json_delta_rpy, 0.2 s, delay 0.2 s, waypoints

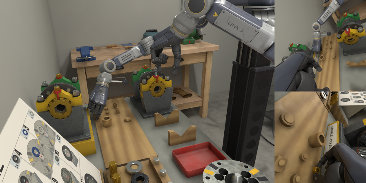R 669 -72 17, 35 -8 -93, 22 98 0, 6, tips 15 31 124, 16 60 125, 7 44 74, -10 40 66, -22 39 59. L 439 201 289, 0 0 -100, -50 87 0, 27, tips 15 -17 124, 15 -76 125, 6 -43 74, -10 -40 66, -22 -39 60. Base. Camera 720 835 505, -25 -89 -39, -96 29 -5

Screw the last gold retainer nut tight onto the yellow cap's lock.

{"right": {"position": {"x": 0.0, "y": 0.1, "z": -0.1}, "grip": 0.00, "thumb": {"thumb_x": 0.9, "thumb_y": 10.4, "thumb_z": -2.9}, "index": {"index_x": 0.8, "index_y": -9.7, "index_z": -2.9}, "middle": {"middle_x": 0.0, "middle_y": 0.1, "middle_z": -5.1}, "ring": {"ring_x": 0.0, "ring_y": 0.0, "ring_z": -4.3}, "little": {"little_x": 1.1, "little_y": 1.0, "little_z": -3.4}}, "left": {"position": {"x": 0.2, "y": -0.2, "z": 0.0}, "rotation": {"roll": 0.0, "pitch": 0.4, "yaw": 0.3}, "thumb": {"thumb_x": 0.1, "thumb_y": 0.2, "thumb_z": 0.0}, "middle": {"middle_x": -0.1, "middle_y": 0.1, "middle_z": -1.3}, "ring": {"ring_x": 0.5, "ring_y": -0.1, "ring_z": 0.1}, "little": {"little_x": 0.7, "little_y": 0.6, "little_z": -0.5}}, "base": {"forward": 0.0, "left": 0.1, "turn_left": 0.0}}
